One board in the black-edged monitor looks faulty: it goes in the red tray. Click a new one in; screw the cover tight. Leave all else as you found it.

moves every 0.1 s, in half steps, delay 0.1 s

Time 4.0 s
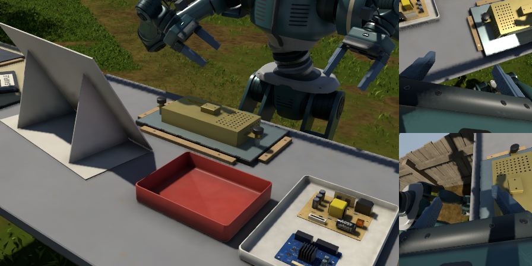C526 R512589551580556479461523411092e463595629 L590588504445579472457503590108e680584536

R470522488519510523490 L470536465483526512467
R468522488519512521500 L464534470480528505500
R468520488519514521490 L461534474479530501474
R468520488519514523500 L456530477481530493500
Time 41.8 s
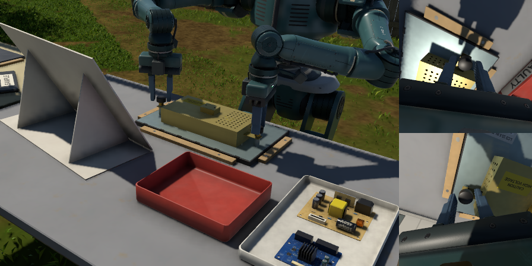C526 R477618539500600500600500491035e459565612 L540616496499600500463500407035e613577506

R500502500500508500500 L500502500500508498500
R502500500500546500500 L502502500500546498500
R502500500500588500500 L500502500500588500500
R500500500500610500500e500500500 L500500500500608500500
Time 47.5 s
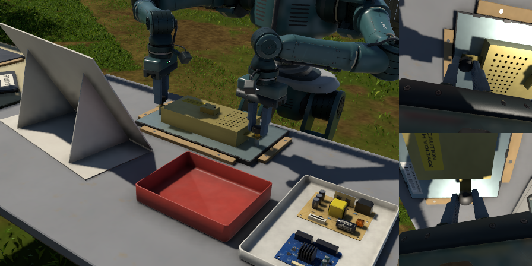C526 R477619539500600500471500404025e459567612 L540617496499600501417499555025e615573504

R500494500500386500500 L502492500496386499500
R500494500500386500500 L502492500498386500500
R500496502498386500500 L501496502498386500500
R500502502500384500500 L500504500500384498500
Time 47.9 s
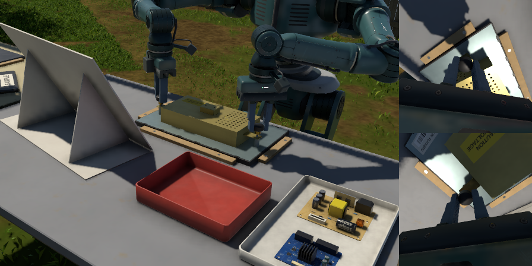C526 R477618539500600500551500414025e459565612 L540616495499600500403499475025e614574505

R500500500500384500500 L500502500500384500500
R502500500500392500500 L500500500500394500500
R502500500500432500500 L502500500500432500500
R500500500500476500500 L500500502500474500500
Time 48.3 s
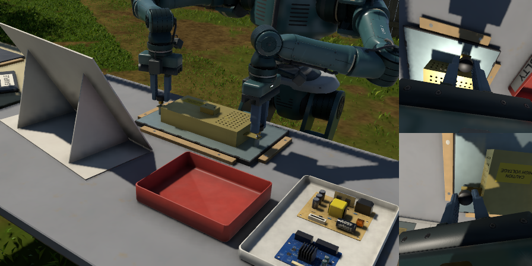C526 R477618539500600500598500480025e459564612 L540616495500600500452500412025e613577506

R500500500500496500500
L500500500
R500498500 L500498500500502500500
R500490500500506500500 L500490500500506500500
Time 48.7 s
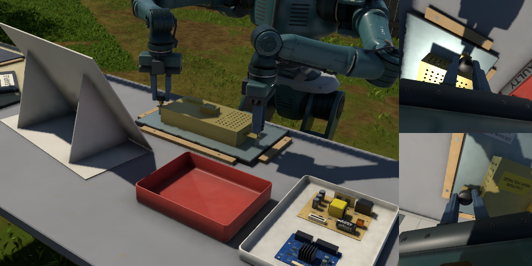C526 R477618539500600500600500491025e459564612 L540616496500600500463500407025e613577506

R497480503500512500500 L504482499500512500500
R486480515500520500500 L518480492500522500500
R472488528500528500500 L537486485500528500500
R464496538500534500500 L551494478500532500500e549480492
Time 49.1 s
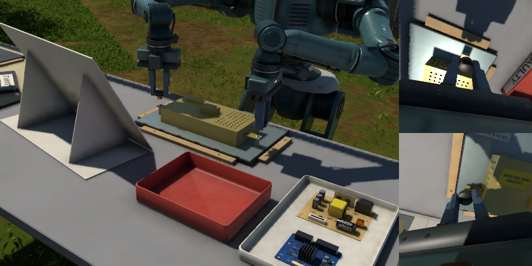C526 R475615541500600500598500480025e458563614 L543613495500600500452500412025e615576505

R458500545502536500500 L558500475502534499500e560472492
R457502547502536500500 L558504473502536499500e559480496
R458506545500534500500 L556506475500536500500e553492501
R464514538500532500500 L549514479500534500500e544504505
